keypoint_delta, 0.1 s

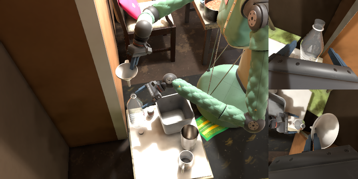R -108 987 958, -33 87 -36, -62 -49 -61, 6. L -91 1256 946, -87 41 -29, -32 0 95, 110. Camera 1866, -8 77 63, 99 10 0

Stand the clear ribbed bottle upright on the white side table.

R500500500503502503497498498 L481531494501501497497499505
